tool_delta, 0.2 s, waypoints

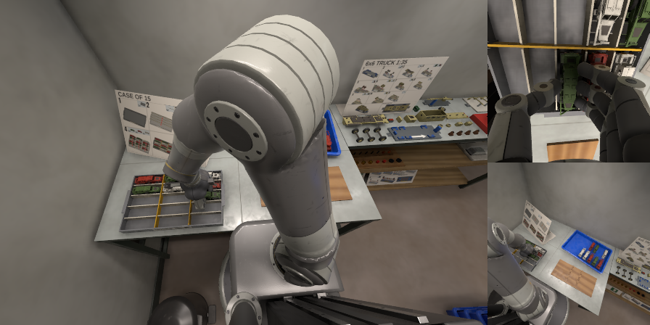R -168 708 299, 0 99 11, -7 -11 99, 21, tips 0 -23 176, 30 21 178, 0 21 178, -30 21 178. Base. Head -5 57. Camera 770, 0 84 54, 100 0 0

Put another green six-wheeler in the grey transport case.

R500498506500500500485t500517494i500489496m500491497r500488495 B500500500
